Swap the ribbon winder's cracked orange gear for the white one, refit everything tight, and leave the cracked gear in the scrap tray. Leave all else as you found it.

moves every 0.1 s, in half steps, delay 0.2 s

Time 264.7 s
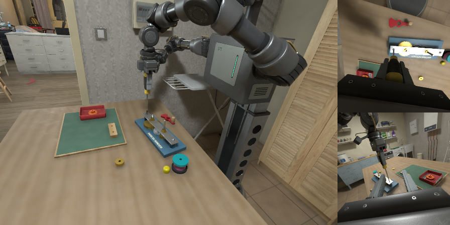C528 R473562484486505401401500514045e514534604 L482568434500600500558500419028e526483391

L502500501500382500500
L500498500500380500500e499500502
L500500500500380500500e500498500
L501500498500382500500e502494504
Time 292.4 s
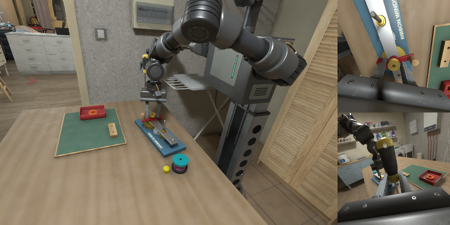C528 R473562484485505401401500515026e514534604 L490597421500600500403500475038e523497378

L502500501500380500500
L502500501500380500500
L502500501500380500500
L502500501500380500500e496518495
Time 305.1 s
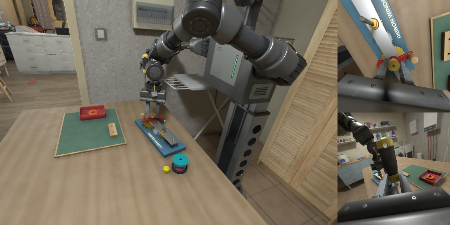C528 R473562484485505401401500515026e513533603 L490598421500600500405500531030e524491383

L500500500500616500500
L500500500500578500500
L500500500500534500500
hold
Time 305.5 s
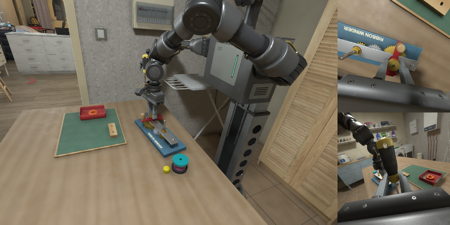C528 R473562484485505401401500515026e513533603 L490598421500600500455500589030e524488386

hold
hold
L500500500500500500510
L500500500500500500508
hold
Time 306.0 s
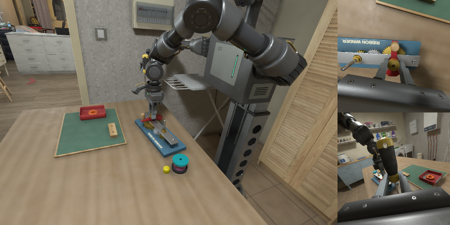C528 R473562484485505401401500515026e514533603 L490598421500600500461500592030e524488386

hold
L503498500500474500500
L503498500500432500500
L501500498500396500500
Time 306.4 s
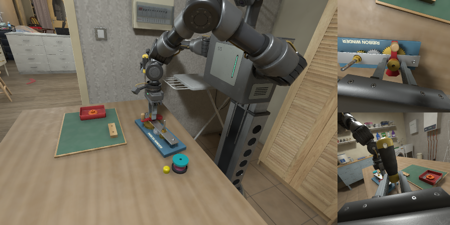C528 R473562484485505401401500515026e514533603 L490598421500600500457500590038e524489386

L501500498500380500500
L501500498500376500500
L501500498500378500500
L500500500500378500500
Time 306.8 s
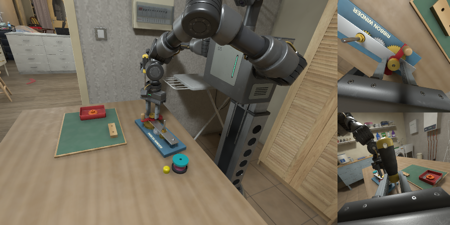C528 R473562484485505401401500515026e514533603 L490598421500600500407500537038e523493381

L502500501500380500500
L503500500500378500500e496522488
L501500498500378500500
L502500501500378500500
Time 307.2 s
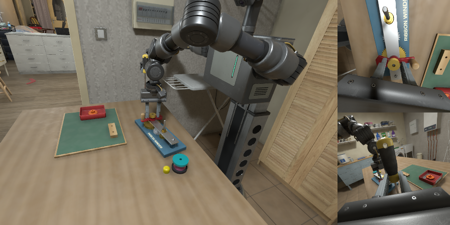C528 R473562484485505401401500515026e514534603 L490598421500600500410500457038e522498377

L502500501500378500500
L502500501500376500500
L500500500500378500500e496524492
L500500500500378500500
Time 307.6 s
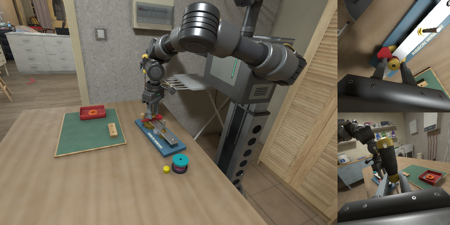C528 R473562484485505401401500515026e514534604 L490598421500600500470500405038e522504374

L500500500498378499500e497510500
L500500503500378500500e498500506
L500500503500378500500
L500500500500378500500e500496503
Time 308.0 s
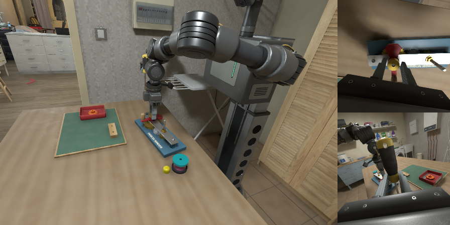C528 R473562484485505401401500515026e514534604 L490598421500600500549500413038e521506374

L500500500500378500500
L498498499500376500500e499498504
L500500500500378500500e499500502
L498500499500378500500
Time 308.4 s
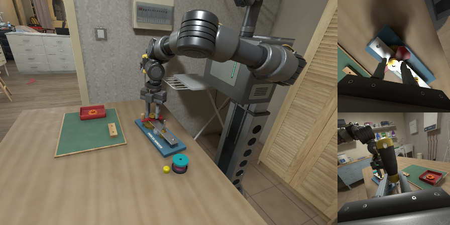C528 R473562484485505401401500515026e514534604 L490598422500600500597500477038e521506374

L500500500500378500500e499496504
L500500500501378498500
L500498500500376500500e502490504
L501500498501378498500e501498498
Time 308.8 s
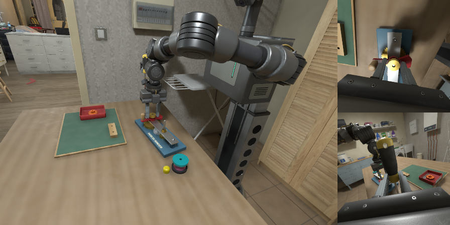C528 R473562484485505401401500515026e514534603 L490598421500600500583500556038e521506374

L500498497500378500500
L501500498500402500500
L500502500500446500500
hold
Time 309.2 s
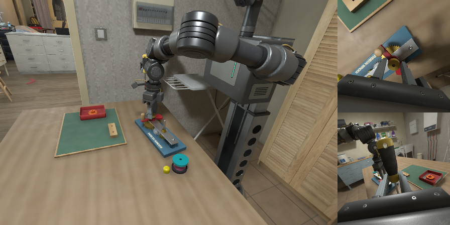C528 R473562484485505401401500515026e514534604 L490598421500600500520500598038e521508373

L500500500500498500500
L502500501500500500462
hold
hold
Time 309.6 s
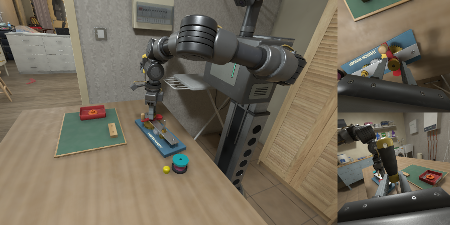C528 R473562484485505401401500515026e514534603 L490598421500600500512500599034e521508373

hold
L500500500500526500500
L500500500500570500500e503480507
L500500500500604500500
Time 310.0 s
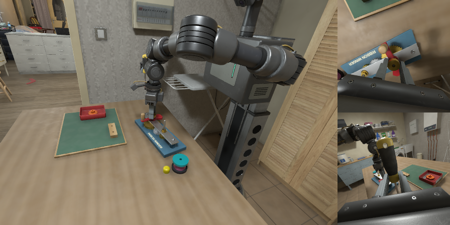C528 R473562484485505401401500515026e514534603 L490598421500600500517500599031e521508373

L502500501500620500500
L502500501500622500500
L502500501500624500500e505472511
L502500501500622500500
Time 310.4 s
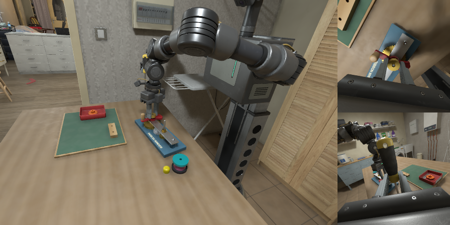C528 R473562484485505401401500515026e514534604 L490598421500600500579500561031e521504375

L501500498500622500500
L501500498500624500500e505472513
L501500498500622500500
L501500498500622500500
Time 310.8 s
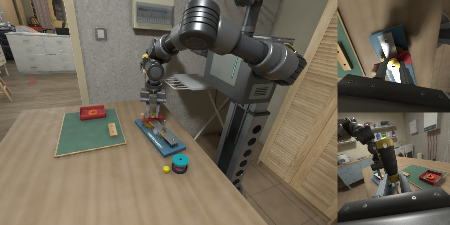C528 R473562484485505401401500515026e514534604 L490598422500600500599500483031e522499378

L501500498500622500500e507472517
L501500498500622500500
L501500498500622500500
R500498500 L501500498500622500500e501488508
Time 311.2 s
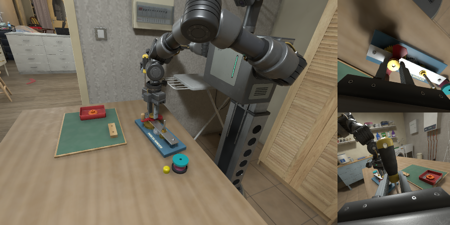C528 R473562484485505401401500515026e514534604 L490598421500600500555500416031e523493381

L501500498500624500500
L501500498500624500500e500500500
L501500498500620500500
L498500499500622500500e500504493
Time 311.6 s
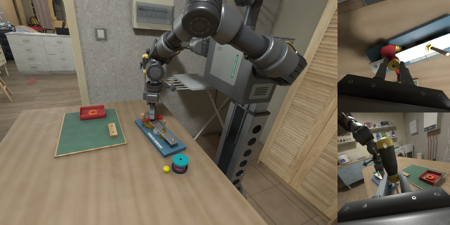C528 R473562484485505401401500515026e514534604 L490598421500600500476500403031e524491383

L498500499500622500500
L498500499500622500500e499504494
L500500500500622500500
L500500500500624500500e499504494
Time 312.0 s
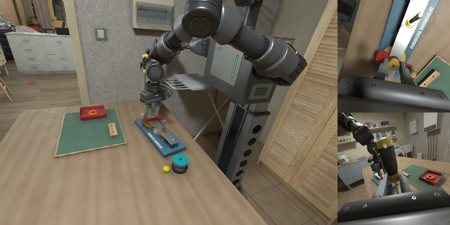C528 R473561484485505401401500515026e514534604 L490598421500600500413500451031e524491383

L500500500500624500500
L500500500500624500500e499506494
L500500500500622500500
L500500500500622500500
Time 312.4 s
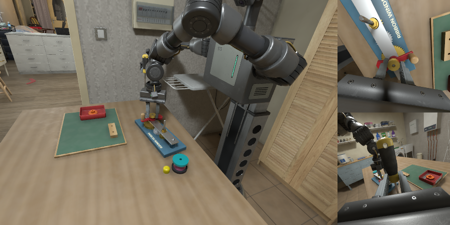C528 R473562484485505401401500515026e514534604 L490598421500600500405500531031e524491383

L500500500500624500500
L500500500500598500500
L500500500500554500500
hold
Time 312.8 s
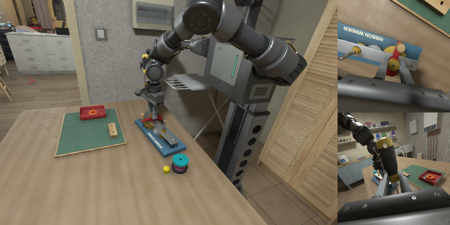C528 R473562484485505401401500515026e514534604 L490598421500600500454500589031e524489386

hold
hold
L500500500500500500510
L500500500500500500507
hold
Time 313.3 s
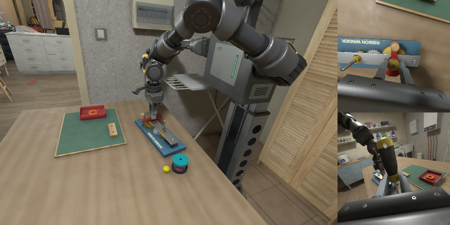C528 R473562484485505401401500515026e514534604 L490598421500600500461500592031e524488386

hold
L501498498500476500500
L501498498500436500500
L501500498500400500500
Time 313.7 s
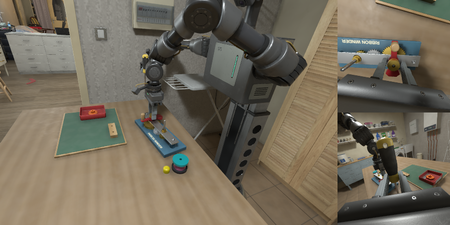C528 R473562484485505401401500515026e514534604 L490598421500600500457500590038e524488386

L501502498500386500500
L501500498500384500500
L503500500500384500500
L502498501500382500500
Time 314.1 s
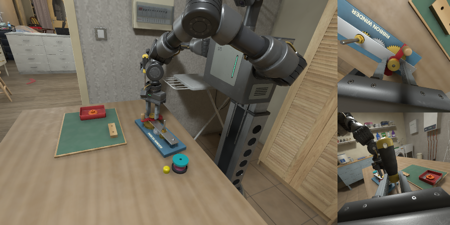C528 R473562484485505401401500515026e514534604 L490598421500600500409500541038e523493382

L502500501500384500500
L500500500500384500500e497520483
L501500498500384500500
L500500500500384500500
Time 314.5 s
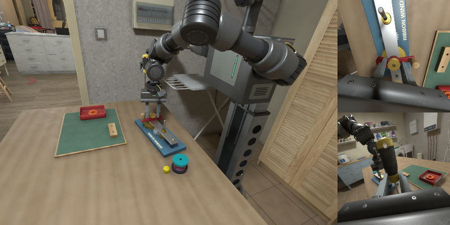C528 R473562484485505401401500515026e514534604 L490598421500600500407500464038e522498378

L502500501500382500500
L502500501500382500500
L502500501500384500500e497520490
L502500501500382500500
